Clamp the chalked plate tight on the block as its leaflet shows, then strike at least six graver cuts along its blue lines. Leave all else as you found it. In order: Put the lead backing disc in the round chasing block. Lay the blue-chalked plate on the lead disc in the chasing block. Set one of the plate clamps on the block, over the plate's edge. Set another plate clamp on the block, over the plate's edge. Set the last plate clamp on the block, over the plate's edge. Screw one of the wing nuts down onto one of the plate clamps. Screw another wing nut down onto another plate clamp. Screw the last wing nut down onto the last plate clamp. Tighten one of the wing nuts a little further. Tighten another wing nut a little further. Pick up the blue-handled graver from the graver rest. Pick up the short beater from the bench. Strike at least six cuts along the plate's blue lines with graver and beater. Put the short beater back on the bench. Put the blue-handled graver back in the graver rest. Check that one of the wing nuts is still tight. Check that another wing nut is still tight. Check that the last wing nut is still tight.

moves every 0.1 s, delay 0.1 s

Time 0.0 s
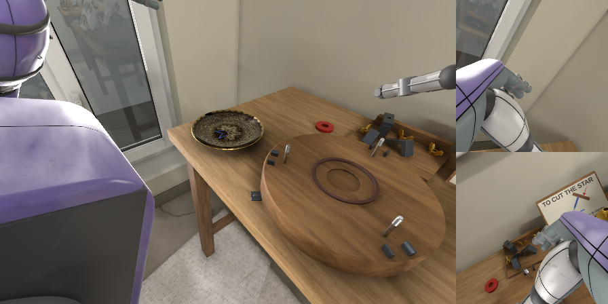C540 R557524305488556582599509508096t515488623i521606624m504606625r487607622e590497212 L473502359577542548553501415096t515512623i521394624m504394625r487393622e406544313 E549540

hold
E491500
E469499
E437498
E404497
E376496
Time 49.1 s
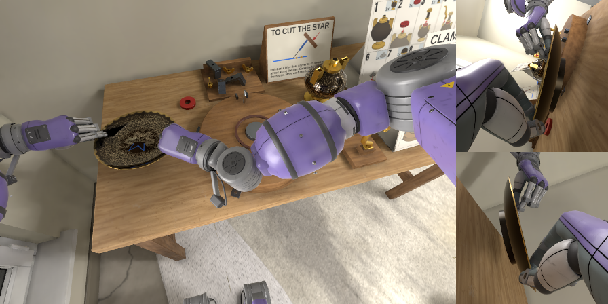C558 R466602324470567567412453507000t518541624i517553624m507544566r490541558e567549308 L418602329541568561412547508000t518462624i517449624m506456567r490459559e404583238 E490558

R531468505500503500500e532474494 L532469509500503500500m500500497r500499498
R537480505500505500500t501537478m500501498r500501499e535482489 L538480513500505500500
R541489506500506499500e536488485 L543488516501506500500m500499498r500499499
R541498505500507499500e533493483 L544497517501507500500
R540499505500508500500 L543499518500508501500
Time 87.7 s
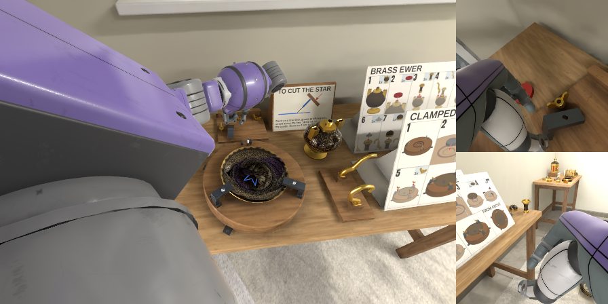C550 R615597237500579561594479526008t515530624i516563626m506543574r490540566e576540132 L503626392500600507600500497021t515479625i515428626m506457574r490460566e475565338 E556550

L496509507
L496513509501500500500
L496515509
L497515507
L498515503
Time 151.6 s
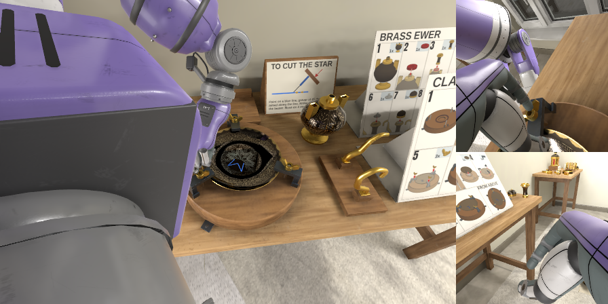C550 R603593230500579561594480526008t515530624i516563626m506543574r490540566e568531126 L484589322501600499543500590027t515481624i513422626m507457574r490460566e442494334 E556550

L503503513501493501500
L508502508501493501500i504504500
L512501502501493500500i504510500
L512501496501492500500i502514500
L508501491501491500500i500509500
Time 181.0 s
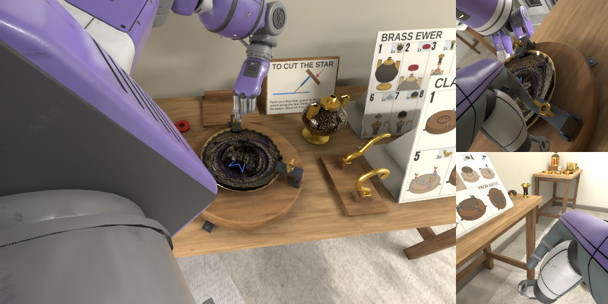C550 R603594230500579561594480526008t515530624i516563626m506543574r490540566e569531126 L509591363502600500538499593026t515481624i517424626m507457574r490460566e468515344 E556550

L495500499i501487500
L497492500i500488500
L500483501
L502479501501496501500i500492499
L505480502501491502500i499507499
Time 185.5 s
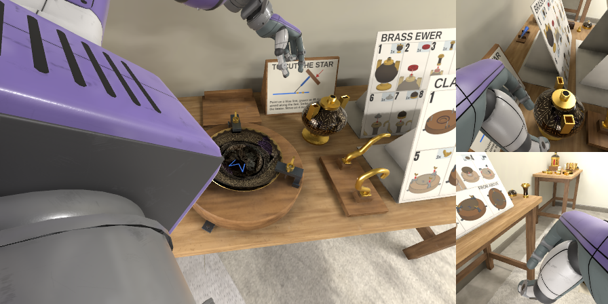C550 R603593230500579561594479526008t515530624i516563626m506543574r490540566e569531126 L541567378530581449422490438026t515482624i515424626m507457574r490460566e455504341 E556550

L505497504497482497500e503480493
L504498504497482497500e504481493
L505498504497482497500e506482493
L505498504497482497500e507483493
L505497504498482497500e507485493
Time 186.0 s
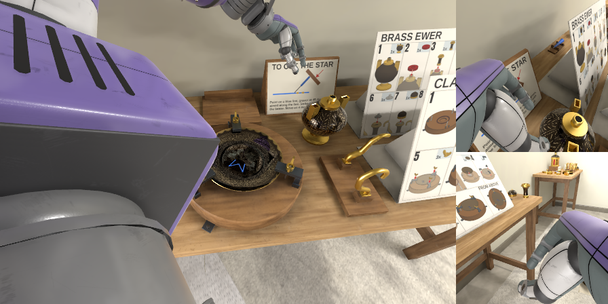C550 R603594230500579561594479526008t515530624i516563626m506543574r490540566e569531126 L545565380551576459447489416026t515482624i515424626m507457574r490460566e457494337 E556550

L505497504498482496500e506487494
L505498504498482496500e505490495
L507497505498483497500
L514495515499486498500
L524491527499491498500e537497499
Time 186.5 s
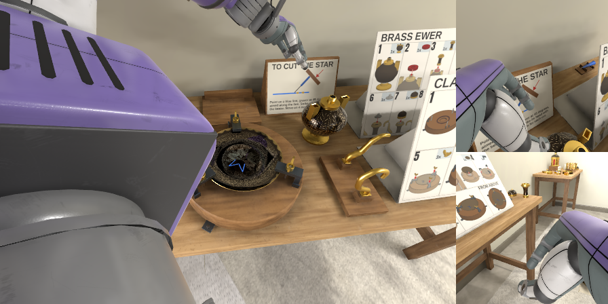C550 R603594230500579561594479526008t515530624i516563626m506543574r490540566e569531126 L549563384566571475476488404026t515482624i515424626m507457574r490460566e460488334 E556550

L527493535500496499500e547503500
L524497538e547511501
L515504531
L507510522500500499500
L502509512
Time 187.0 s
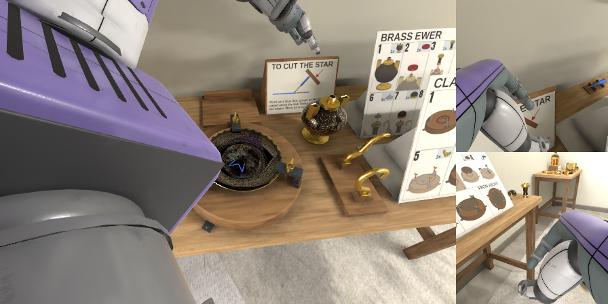C550 R603593230500579561594479526008t515530624i516563626m506543574r490540566e569531126 L559562401568570479481488402026t515482624i515424626m507457574r490460566e481491335 E556550

hold
L500500501
hold
hold
E499500
E486496
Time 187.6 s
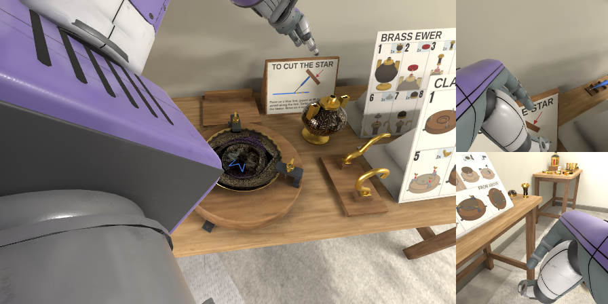C550 R603593230500579561594479526008t515530624i516563626m506543574r490540566e569531126 L560564403569569479482488402026t515482624i515424626m507457574r490460566e483495336 E556550

E461488
E428477
E397466
E371458
E355453
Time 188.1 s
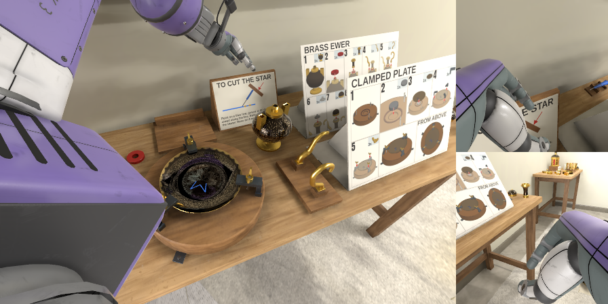C544 R598596261481579558581479555008t515530624i516563626m506543574r490540566e598533152 L503566412572569501513488402026t515482624i515424626m507457574r490460566e451497325 E538544

E352452
E360455
E381461
E411471
E447483
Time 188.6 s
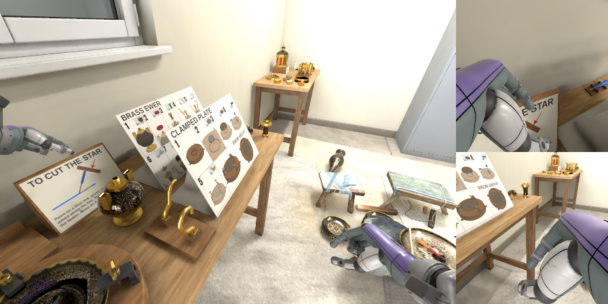C530 R551601317447579530524479595008t515530624i516563626m506543574r490540566e624539236 L378571366553569549576488436026t515482624i515424626m507457574r490460566e399502266 E496530

hold
hold
hold
hold
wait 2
L506499493501503502500
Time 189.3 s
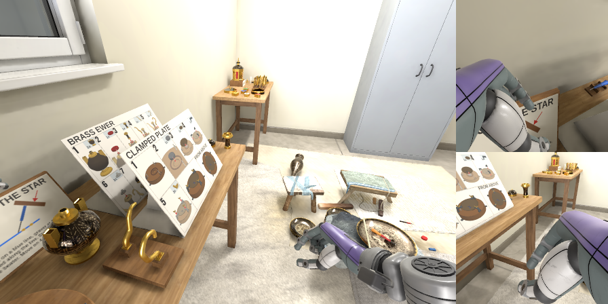C528 R539602323444579523511479597008t515530624i516563626m506543574r490540566e622540252 L361572348546569556583488446026t515482624i515424626m507457574r490460566e395503252 E488528

L513498485501506504500
L519497478502509505500
L523496475503512506500
L527496472503513507500
L529496469503514507500
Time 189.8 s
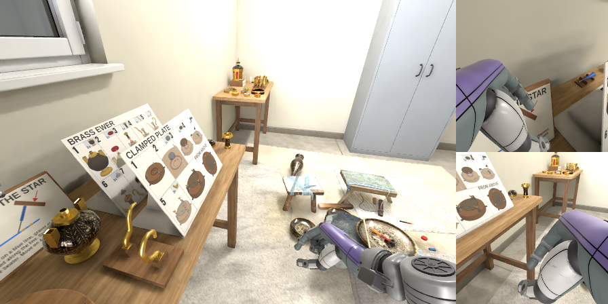C528 R539602323444579523511479597008t515530624i516563626m506543574r490540566e622540252 L369571340547571552577497436026t515482624i515424626m507457574r490460566e388501239 E488528

L530496468503515508500
L531496467503516508500
L530496468503515507500
L528497469503515507500
L527497470503514507500
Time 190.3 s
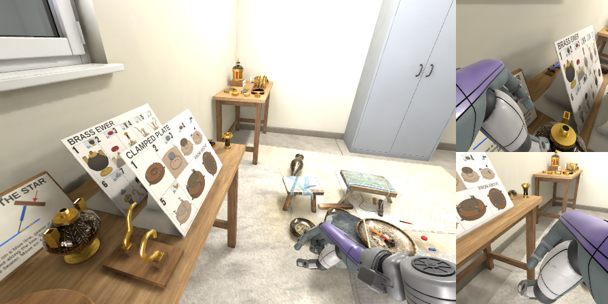C528 R539602323444579523511479597008t515530624i516563626m506543574r490540566e622540252 L385569323549575544556511418026t515482624i515424626m507457574r490460566e382501216 E488528

L523497473502512506500
L519497478502510505500
L514498484501508504500
L508499491
hold
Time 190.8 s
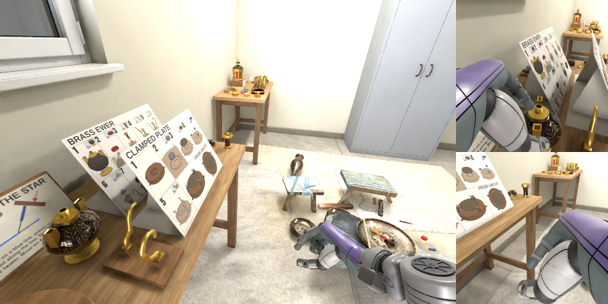C528 R539602323444579523511479597008t515530624i516563626m506543574r490540566e622540252 L397567309548579538536521409026t515482624i515424626m507457574r490460566e382502203 E488528

L500500500500500500500
hold
hold
hold
hold
Le498504498
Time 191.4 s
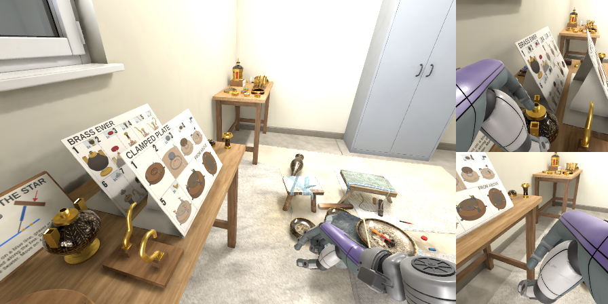C528 R539602323444579523511479597008t515530624i516563626m506543574r490540566e622540252 L398567309548579537535521409026t515482624i515424626m507457574r490460566e382501203 E488528

hold
Le498506497
hold
Le498505498
hold
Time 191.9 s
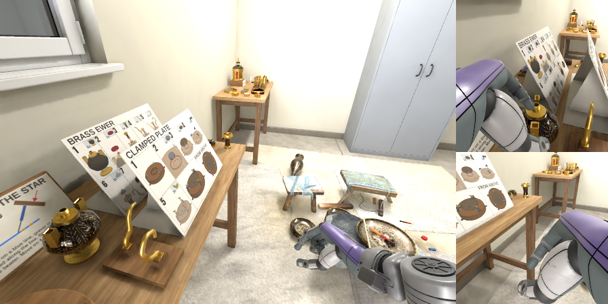C528 R539602323444579523511479597008t515530624i516563626m506543574r490540566e622540252 L398567309548579537535521409026t515482624i515424626m507457574r490460566e382503202 E488528

hold
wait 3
L499500500
L498498501502500501500
L498496503504500501500
L497494505506500502500
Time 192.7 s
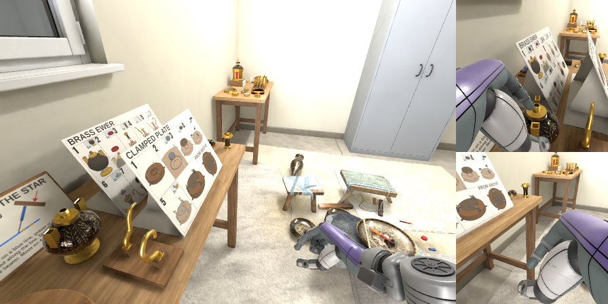C528 R539602323444579523511479597008t515530624i516563626m506543574r490540566e622540252 L397567309548579538535522409026t515482624i515424626m507457574r490460566e381505201 E488528

L496493506507499502500
L495492507508498503500
L495491508509498504500
L494491510510498504500
L494491511511497504500e494525497
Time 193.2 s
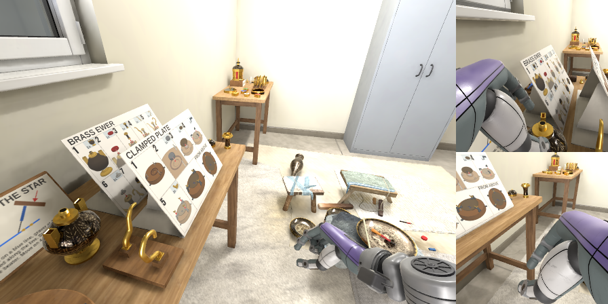C528 R539602323444579523511479597008t515530624i516563626m506543574r490540566e622540252 L395563313543575550535536414026t515482624i515424626m507457574r490460566e379512198 E488528

L495491512511497505500e494528498
L498492513509497506500e494531500
L500493514508497507500e494533502
L504494515507498508500e495533507
L508495518505499508500e496533513
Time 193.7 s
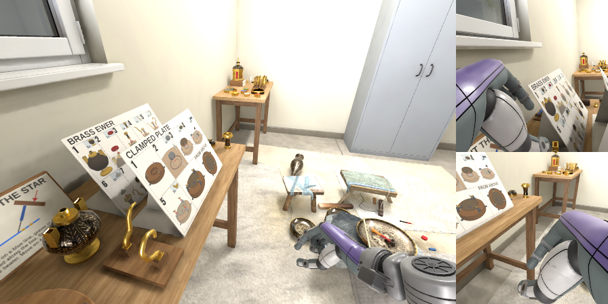C528 R539602323444579523511479597008t515530624i516563626m506543574r490540566e622540252 L393558320533569565535554424026t515482624i515424626m507457574r490460566e376527198 E488528

L513498519503501509500e497533518
L519496520503503510500e499531523
L527497521501505511500
L534497521500508512500
L541497520499511514500
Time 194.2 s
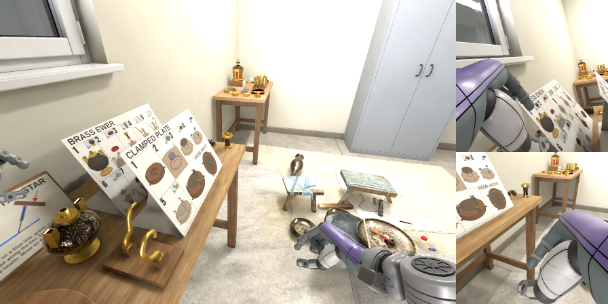C528 R539602323444579523511479597008t515530624i516563626m506543574r490540566e622540252 L401556330524570568523564426026t515482624i515424626m507457574r490460566e375544208 E488528

L547496518498515516500e506519538
L555494515498518519500e509516543
L560492511500521520500e511511543
L564488506502525522500e513505544
L566487501503527523500e515500544
